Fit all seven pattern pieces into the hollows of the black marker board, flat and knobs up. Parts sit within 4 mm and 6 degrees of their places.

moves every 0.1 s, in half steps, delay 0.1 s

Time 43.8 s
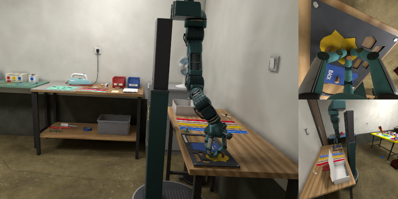C512 R583615499499600501401499516017t500484651i514508652m484509652e570544566

R500496500m499501501
R500482500i501501501
R502468502t500499500
R507458511500498500500
R513458527500494500500
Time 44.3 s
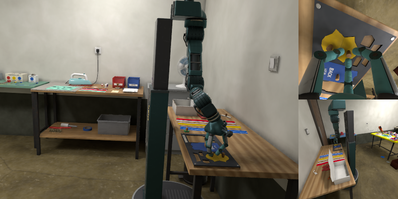C512 R583610500499600500401499516025t500480652i518511653m482510653e571545568

R522470548500486500500
R530484569500480502500
R541496590500476502500
R547502605502472502500
R552506615502468502500
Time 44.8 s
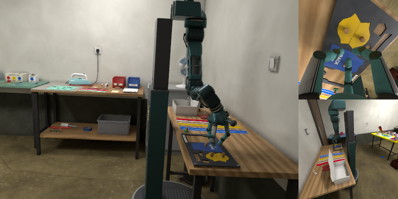C512 R591604516498600500400498500025t500479652i518511653m482510653e574554585

R552504617502466502500
R554504618502466502500
R554504617502466502500
R554504617504464502500
R552504617504462502500
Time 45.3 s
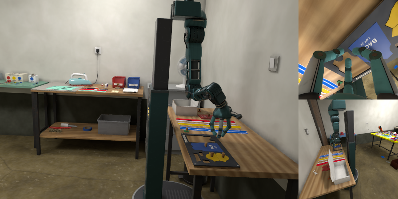C512 R605605547496600500405496469025t500479652i518510653m482510653e576561607

R550502619504460502500
R546502619504458502500
R542502618506456499500
R538502616506454499500
R531502611504454500500
